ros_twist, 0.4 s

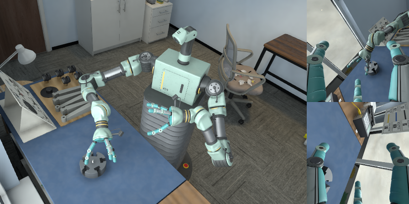R 636 -85 173, 66 57 -48, 70 -25 67, 142, tips 0 -82 147, 71 41 147, -71 41 147. L 436 27 365, 53 -85 -7, -85 -53 -4, 142, tips 0 82 147, 71 -41 147, -71 -41 147. Base. Camera 1186 342 1172, -69 -29 -66, -48 87 12

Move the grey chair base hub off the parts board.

right_twist: {linear: {x: -0.026, y: -0.058, z: -0.009}, angular: {x: -0.20, y: 0.56, z: -0.39}}
right_gripper: {position: 0.142}
right_thumb: {thumb_x: 0.000, thumb_y: 0.000, thumb_z: 0.000}
right_index: {index_x: 0.000, index_y: 0.000, index_z: 0.000}
right_middle: {middle_x: 0.000, middle_y: 0.000, middle_z: 0.000}
left_twist: {linear: {x: 0.000, y: 0.000, z: 0.000}, angular: {x: 0.00, y: 0.00, z: 0.00}}
left_gripper: {position: 0.142}
left_thumb: {thumb_x: 0.000, thumb_y: 0.000, thumb_z: 0.000}
left_index: {index_x: 0.000, index_y: 0.000, index_z: 0.000}
left_middle: {middle_x: 0.000, middle_y: 0.000, middle_z: 0.000}
cmd_vel: {linear: {x: 0.000, y: 0.000}, angular: {z: 0.000}}
